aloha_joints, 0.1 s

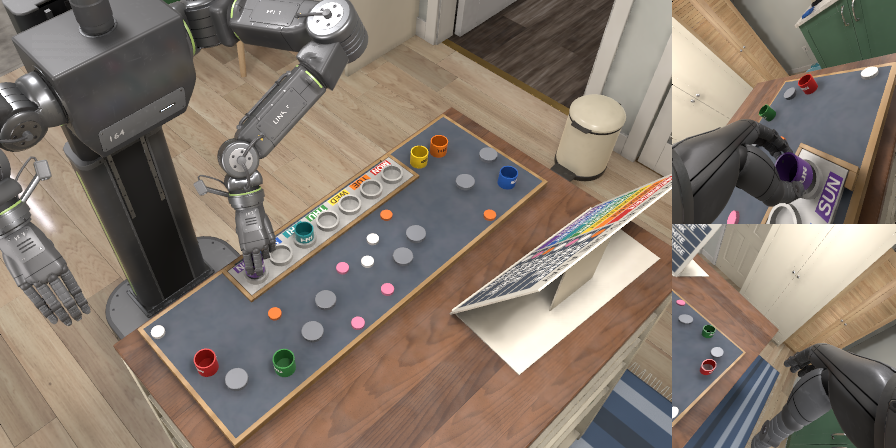R joints -7 120 25 115 101 -61 39, 472 -318 310, 0 0 -100, 100 0 0, 81, tips 13 -10 103, 18 89 104, 3 90 105, -11 90 102, -24 88 86. L joints 105 24 -117 119 51 -55 84, 464 -10 74, 0 0 -100, -89 46 0, 31, tips 13 -16 105, 21 -60 106, 6 -60 105, -8 -33 50, -18 -33 44. Torso joints 728. Camera 1142 -370 1106, -48 40 -78, 67 74 -3
[1.830, 0.426, -2.036, 2.070, 0.898, -0.954, 1.466, 0.39, 0.013, -0.016, 0.105, 0.021, -0.060, 0.106, 0.006, -0.060, 0.105, -0.008, -0.033, 0.050, -0.018, -0.033, 0.044, -0.124, 2.092, 0.433, 2.001, 1.768, -1.062, 0.683, 1.00, 0.013, -0.010, 0.103, 0.018, 0.089, 0.104, 0.003, 0.090, 0.105, -0.011, 0.090, 0.102, -0.024, 0.088, 0.086, 0.728]

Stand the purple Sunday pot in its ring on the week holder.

[1.827, 0.430, -2.039, 2.072, 0.893, -0.954, 1.467, 0.20, 0.014, -0.035, 0.100, 0.019, -0.049, 0.103, 0.005, -0.051, 0.102, -0.008, -0.034, 0.047, -0.018, -0.034, 0.044, -0.123, 2.092, 0.432, 2.002, 1.767, -1.063, 0.684, 1.00, 0.013, -0.010, 0.103, 0.018, 0.089, 0.104, 0.003, 0.090, 0.105, -0.011, 0.090, 0.102, -0.024, 0.088, 0.086, 0.728]
